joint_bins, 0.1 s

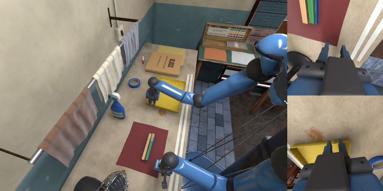R joints 8 26 80 0 -106 -96, 583 -284 916, 0 0 -100, 100 -3 0, 24. L joints -5 -4 115 -1 -101 -87, 438 186 897, 17 0 -98, -98 3 -17, 40. Torso joints 736. Base. Camera 449 448 1845, 18 -64 -75, -97 -26 -1

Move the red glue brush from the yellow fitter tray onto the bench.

135 132 122 128 131 121 65 128 128 128 128 128 128 109 128 128 128 128
